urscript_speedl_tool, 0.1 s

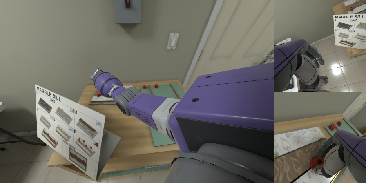R -150 484 539, 0 100 1, 85 0 52, 17, tips 14 30 124, 23 62 125, 6 62 125, -10 43 56. L -557 32 18, 14 91 -40, 30 -42 -85, 30, tips 15 -24 125, 23 -69 125, 6 -69 125, -10 -40 66. Base. Head -49 41. Camera 535, 0 66 75, 100 0 0

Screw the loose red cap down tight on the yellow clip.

speedl(in_tool([-0.006, 0.004, -0.005, 0.05, -0.05, -1.13]), a=5) # right
rq_move(213) # right
set_thumb([-0.009, -0.049, 0.010]) # right
set_index([0.002, 0.022, 0.001]) # right
set_middle([0.000, 0.013, -0.008]) # right
set_ring([0.000, 0.000, 0.000]) # right
speedl(in_tool([0.000, 0.000, 0.000, 0.00, 0.00, 0.00]), a=5) # left
rq_move(176) # left
set_thumb([0.000, 0.000, 0.000]) # left
set_index([0.000, 0.000, 0.000]) # left
set_middle([0.000, 0.000, 0.000]) # left
set_ring([0.000, 0.000, 0.000]) # left
set_base([0.000, 0.000, 0.00])
set_head([0.00, 0.00])
